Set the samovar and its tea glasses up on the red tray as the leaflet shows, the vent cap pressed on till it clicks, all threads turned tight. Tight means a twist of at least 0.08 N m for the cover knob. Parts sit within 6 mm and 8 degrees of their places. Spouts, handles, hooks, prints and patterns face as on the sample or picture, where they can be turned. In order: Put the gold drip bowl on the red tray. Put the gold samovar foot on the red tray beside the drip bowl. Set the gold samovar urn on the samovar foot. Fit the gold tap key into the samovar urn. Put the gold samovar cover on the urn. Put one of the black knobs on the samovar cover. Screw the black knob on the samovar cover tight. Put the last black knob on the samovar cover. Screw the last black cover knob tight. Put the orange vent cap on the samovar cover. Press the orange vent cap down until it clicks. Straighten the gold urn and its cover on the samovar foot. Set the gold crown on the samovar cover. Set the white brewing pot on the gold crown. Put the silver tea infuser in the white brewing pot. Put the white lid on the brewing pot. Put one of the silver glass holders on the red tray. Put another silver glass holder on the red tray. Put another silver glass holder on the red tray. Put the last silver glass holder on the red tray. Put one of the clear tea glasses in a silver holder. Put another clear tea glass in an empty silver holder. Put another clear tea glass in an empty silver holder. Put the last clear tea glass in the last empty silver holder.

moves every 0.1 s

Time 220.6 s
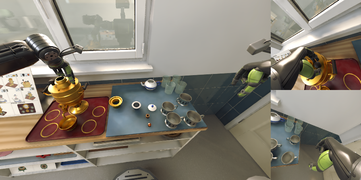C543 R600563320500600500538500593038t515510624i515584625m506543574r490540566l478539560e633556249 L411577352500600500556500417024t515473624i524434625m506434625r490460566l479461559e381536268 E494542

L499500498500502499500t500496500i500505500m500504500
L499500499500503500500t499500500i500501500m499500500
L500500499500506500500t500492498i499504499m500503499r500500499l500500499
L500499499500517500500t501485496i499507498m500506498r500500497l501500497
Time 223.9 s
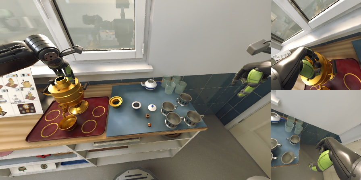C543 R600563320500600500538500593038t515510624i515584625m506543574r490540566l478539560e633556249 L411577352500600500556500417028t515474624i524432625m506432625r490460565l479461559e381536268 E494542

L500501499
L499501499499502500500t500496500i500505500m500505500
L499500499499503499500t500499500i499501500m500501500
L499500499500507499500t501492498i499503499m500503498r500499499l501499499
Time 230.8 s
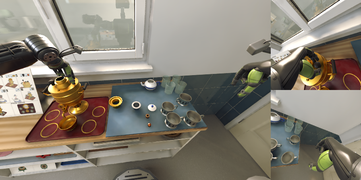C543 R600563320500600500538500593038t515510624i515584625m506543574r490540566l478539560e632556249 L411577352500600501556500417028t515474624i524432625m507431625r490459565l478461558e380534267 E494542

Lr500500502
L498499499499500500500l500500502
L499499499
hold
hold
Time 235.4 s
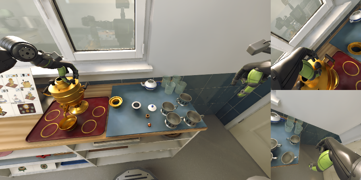C543 R600563320500600500538500593038t515510624i515584625m506543574r490540566l478539560e633556249 L411577352500600500486500401037t516478624i524426625m506426624r490459561l478460555e375541260 E494542

L500494499i499500501r500500502
L501490499i500501501r500500502
L510492496r500500502l500500502
L523499491500501500500r500500502
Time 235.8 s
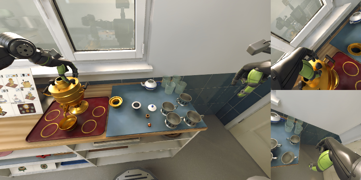C543 R600563320500600500538500593038t515510624i515584625m506543574r490540566l478539560e633556249 L412575351500600500486500401039t515480625i524427626m506427625r490459564l479461559e375540260 E494542

L538509486500503500500e502496502
L549519483500505500500r500501501e504496506
L554524481500506500500
L556526480500506499500r500500501
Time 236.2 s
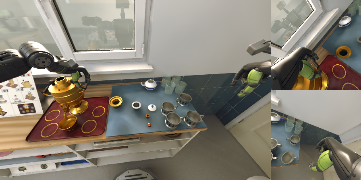C543 R600563320500600500538500593038t515510624i515584625m506543574r490540566l478539560e633556249 L432582345500600501480500402038t515480625i524427626m506427625r490460566l478461559e377539263 E494542

L556526480500507499500
L556525480500507500500e516499524
L556525480500507500500e520498527
L556525480500507500500e524501530
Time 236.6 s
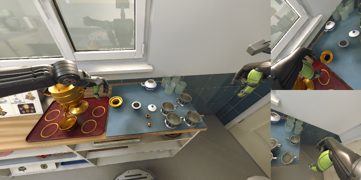C543 R600563320500600500538500593038t515510624i515584625m506543574r490540566l478539560e633556249 L456593337500600501470501405038t515480625i524427626m506427625r490460566l478461559e384539273 E494542

L555526480499507499500e528505532
L555525480500507499500e534507534
L555525480500507500500e537509534
L555525480500507500500e541511533
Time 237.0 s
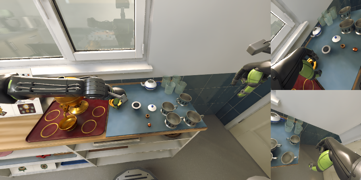C543 R600563320500600500538500593038t515510624i515584625m506543574r490540566l478539560e632556249 L481605329500600500460500408038t515480625i524427626m506427625r490460566l478461560e397542288 E494542

L555525480500507499500e544514530
L555525480500507499500e549518528
L554525480500506500500e551518524
L553524481501505500500e553519520
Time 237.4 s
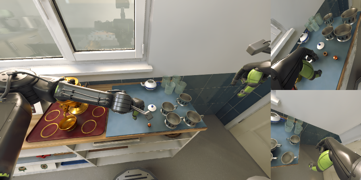C543 R600563320500600500538500593038t515510624i515584625m506543574r490540566l478539560e632556249 L505616321500600500451500413038t515480625i524427626m506427625r490460566l478461560e418548301 E494542

L544525484500504499500e544520514
Re500498498 L532521488
L515515493
L504506496
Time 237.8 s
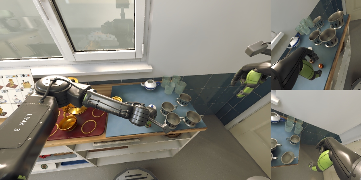C543 R599564320500600500538500593038t515510624i515584625m506543574r490540566l478539560e632556249 L519626316500600499448499414038t515480625i524427626m506427625r490460566l478461560e432557305 E494542

L500497500501500500500
hold
hold
hold
hold
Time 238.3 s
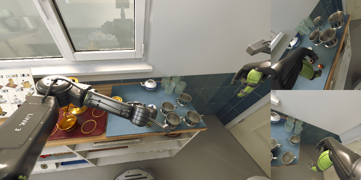C543 R599563320500600500538500593038t515510624i515584625m506543574r490540566l478539560e632556249 L519625317500600500448500414038t515480625i524427626m506427625r490460566l478461560e433556305 E494542

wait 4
L499499500
hold
hold
hold
L499499499
hold
hold
L499508499t500488500i500513500m500512500
L499516498t500487500
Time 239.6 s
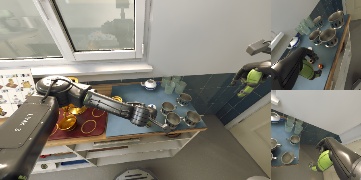C543 R599563320500600500538500593038t515510624i515584625m506543574r490540566l478539560e632556249 L519627317500600500448500414033t515477625i524430626m506430626r490460566l478461560e432557305 E494542

L499517498t500488500i500512500m500513500
L499513498t500496500m500506500
L499507499m500501500
Lt501493497i499504498m500503498r500500499l500500499
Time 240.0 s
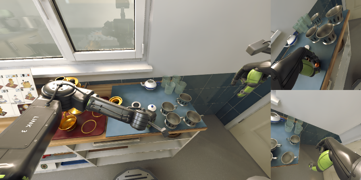C543 R599563320500600500538500593038t515510624i515584625m506543574r490540566l478539560e632556249 L519633316500600500448500414014t515469625i524441626m506440626r490460566l478461560e433562305 E494542

Lt501489496i499504498m500504498r500500497l501500497
Lt501487496i499506498m500506498
Lr500500497l501499497
Lt501488497i498507498r500500497
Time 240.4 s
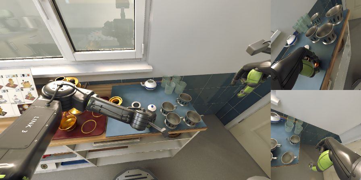C543 R599563320500600500538500593038t515510624i515584625m506543574r490540566l478539560e632556249 L519633316500600500448500414011t515467624i524441626m507440626r490460563l479460556e433562305 E494542

Lm499506497r500500497l500500498
Lt501489497r500500497l500500498
Li499506498m500505498r500500497l500500498
Lt501490497l500499498
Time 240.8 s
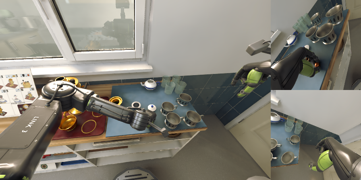C543 R599563320500600500538500593038t515510624i515584625m506543574r490540566l478539560e632556249 L519633316500600500448500414011t515467624i524441626m506441625r490460560l479460554e433562305 E494542

Lr500499498l500499498
hold
Li499505498r500499498l500499499
Lt501491497r499499499l500499499
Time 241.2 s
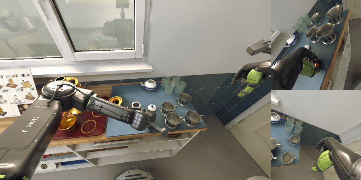C543 R599563320500600500538500593038t515510624i515584625m506543574r490540566l478539560e632556249 L519633316500600500448500414011t515467624i524441625m507440625r490459557l478459552e433562305 E494542

L498498499t501491498i499505499r499499499
L494491500500501500500e495490500
L488482502t501490497r500499499e488484499
L475475504500503499500e471480495
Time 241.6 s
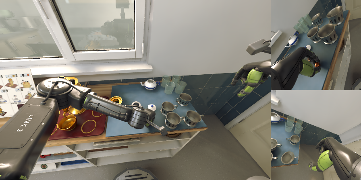C543 R599563320500600500538500593038t515510624i515584625m506543574r490540566l478539560e632556249 L517629317500600500447500415012t515467625i524441626m507441625r490458556l478458551e430558304 E494542

Re500500499 L462471506500505499500t501491497m499504498e458475489
L453468508500507500500t500492498r500499500e448470482
L450468507500509500500m500504498r500500501l500501501e446471475
L451463508500510500500t501490497m500505498
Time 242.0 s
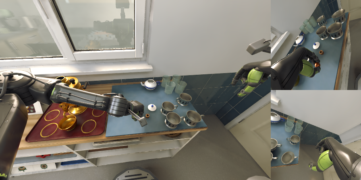C543 R599563320500600500538500593038t515510624i515584625m506543574r490540566l478539560e632556249 L499616320501600501439501421012t515468624i524442626m506441625r490457556l478458551e409546297 E494542

L450466509500510500500m500504498
L449467509500511500500r500499499l500500499
L449467509500511500500t501489497i499506498m500505498
L448468509500510500500
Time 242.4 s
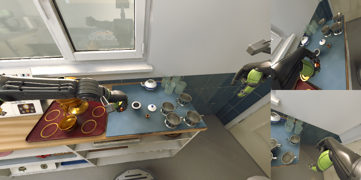C543 R600563320500600500538500593038t515510624i515584625m506543574r490540566l478539560e632556249 L477602323501600501428501431011t515467624i524442626m506440625r490457556l478459551e389538280 E494542

L447470509500510501500t501488497m500506498
L446473509500511501500
L445474509499511500500i498506498
L445477509499511500500t501489497
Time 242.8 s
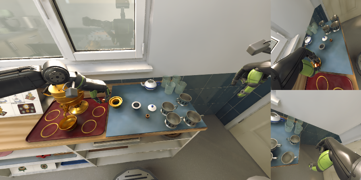C543 R600563320500600500538500593038t515510624i515584625m506543574r490540566l478539560e633556249 L454590327501600500418501442011t515467624i524442626m506440625r490457556l478459551e377541265 E494542

L444478509500511501500t501490497m500505498e488506480
L443480510500511501500t501491497i499505498e492503485
L443481510500511500500m500504498e495503491
L443484510500511500500e498503497
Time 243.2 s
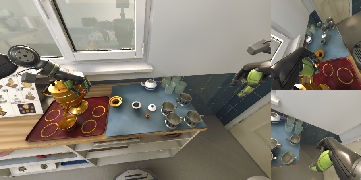C543 R600563320500600500538500593038t515510624i515584625m506543574r490540566l478539560e633556249 L430581331501600500410501456012t515468624i524442626m507441625r490457556l478459551e373543257 E494542

L442485510500510501500t501489497m499505498e500501500
L443485509500509501500t502487497i499506498m499506498e503498506
L448486509500507501500t502486496
L460494507500504501500i498507497
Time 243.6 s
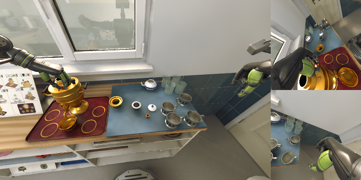C543 R600563320500600500538500593038t515510624i515584625m506543574r490540566l478539560e633556249 L406575335502600500405502468011t515467624i525442626m506441625r490457556l478459551e374543259 E494542

L474503504t501488497i498507498
L487505502t501491498i498506499m500505498
Lt501493498i499505499m500504498
Lr500500501l501500501
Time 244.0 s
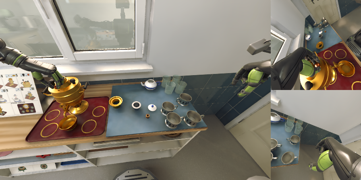C543 R600562320500600500538500593038t515510624i515584625m506543574r490540566l478539560e633556249 L399576336501600500405501469012t515467625i524441626m506441625r490457556l478459551e374544260 E494542

Lt500494498i499504498m500503499r500501501
Lm500502499r500501502l501500502
Lr500501502
Lt501492498m500503499
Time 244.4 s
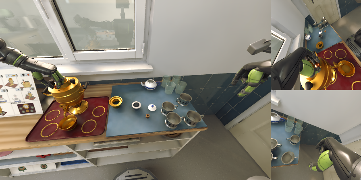C543 R600563320500600500538500593038t515510624i515584625m506543574r490540566l478539560e633556249 L399576336501600500405501469012t515468624i524442625m506440625r490458558l478459553e374544260 E494542

Lt501490498i499505499
Lt501490497m500504498r500499499l500500499
Lr499499498
Lt501492498
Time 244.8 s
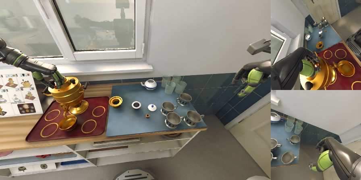C543 R600563320500600500538500593038t515510624i515584625m506543574r490540566l478539560e633556249 L399576336501600500405501469012t515467624i524441626m506440625r490457558l478459552e374544260 E494542

hold
hold
hold
Lm500503499
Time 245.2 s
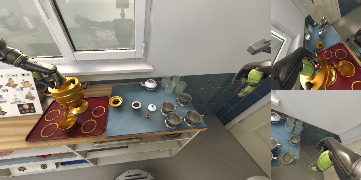C543 R600563320500600500538500593038t515510624i515584625m506543574r490540566l478539560e633556249 L399576336501600500405501469012t515468625i524442626m506441625r489457557l478459552e374544260 E494542

hold
Lt501492498i499504498r500500501
Ll501500501
Lt501493498
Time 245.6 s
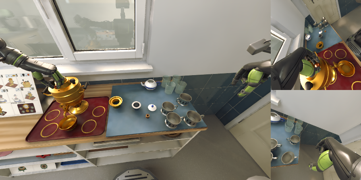C543 R600563320500600500538500593038t515510624i515584625m506543574r490540566l478539560e633556249 L399576336501600500405501469012t515468625i524441626m506440625r490457558l478459552e374544260 E494542

Lt501492498
Lt501491498i499505499m500504499r500500499
Ll500500499
Lt501491497
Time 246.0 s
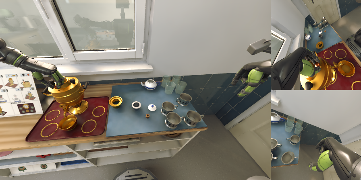C543 R600563320500600500538500593038t515510624i515584625m506543574r490540566l478539560e633556249 L399576336501600500405501469012t515467625i524441626m506440626r490457558l478459552e374544260 E494542

Lr500500499
Lt500493498
hold
L500500500
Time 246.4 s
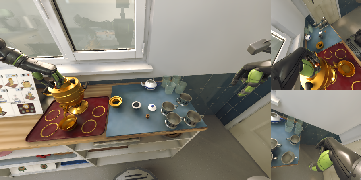C543 R600563320500600500538500593038t515510624i515584625m506543574r490540566l478539560e633556249 L399576336501600500405501469012t514468624i523441626m506440626r490457557l478459552e374544260 E494542

L499501500t501492498
L499503500
L499504500500500501500
L499504500r500500501l501500501
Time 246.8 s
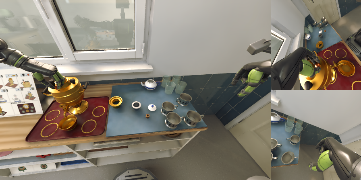C543 R600563320500600500538500593038t515510624i515584625m506543574r490540566l478539560e633556249 L399577336500600500405500469012t514468624i523442626m506441626r490457557l478459552e374544260 E494542

L499503499
L500503499
L500504499i500504498
L500504499
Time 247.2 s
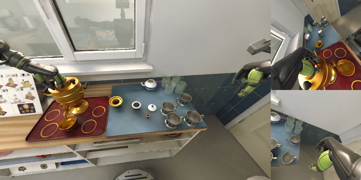C543 R600563320500600500538500593038t515510624i515584625m506543574r490540566l478539560e633556249 L399579336500600500405500469012t514468624i524442626m506441626r490457558l479459552e374545260 E494542

L500504499
hold
L500501499t501491498i499504499
Lr500500499l500500499
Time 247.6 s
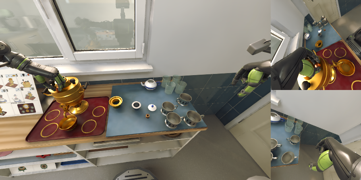C543 R600563320500600500538500593038t515510624i515584625m506543574r490540566l478539560e633556249 L399580337500600500405500469012t515468625i524442625m506441625r490457558l479459553e374545260 E494542

Lt501490497
Lt501489497i499505499m500504498r500500498
Lt500495499i499502499m500502499r500500499
L500499500t500501500i500500499m500501500r500500501l500500501
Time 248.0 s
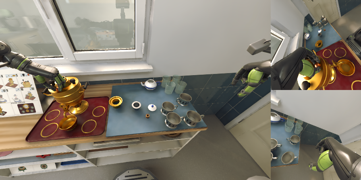C543 R600563320500600500538500593038t515510624i515584625m506543574r490540566l478539560e633556249 L399580337500600500405500469012t515468625i524442626m506441625r490458557l478459551e374545260 E494542

Lt500502500i500498500m500498500
Lt500504500i500496500m500496500
L499497499t500509500i501489500m500489500r500500502l500500502
L499494499t500507500i500490500m500491500l501502503
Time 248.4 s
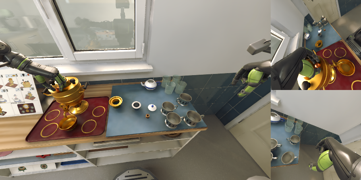C543 R600563320500600500538500593038t515510624i515584625m506543574r490540566l478539560e633556249 L399580336500600500405500469022t514473625i524436625m506435625r490458558l478459553e374545260 E494542

L500488499t501503500i499494500m500495500r500503504l500501502
L501481500r500502504l500500502
L500477500r500500502l500500502
L500477499r500500502e504488504
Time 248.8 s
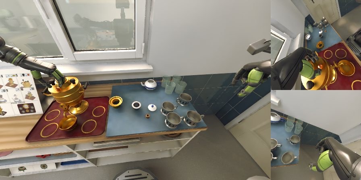C543 R600563320500600500538500593038t515510624i515584625m506543574r490540566l478539560e633556249 L399573337500600500405500469031t515476625i523430625m506430625r490459563l478460556e375543261 E494542

L500483499r500500502l501500502
L500491499r500500502
Lr500500502l500500502
hold
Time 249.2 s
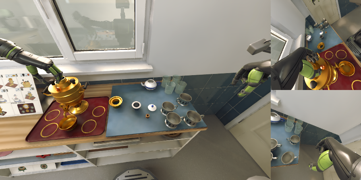C543 R600563320500600500538500593038t515510624i515584625m506543574r490540566l478539560e633556249 L399569336500600500405500469031t515476625i523430625m506430625r490459565l478460559e376540262 E494542

hold
Lt504498500i501496501m500499500
Lt528485497i502476500m501487503r500501507l501500501
Lt547465485i503453492m500458502r499493532l500500516
Lt545448468i502444480m499441492r494453553l492479541
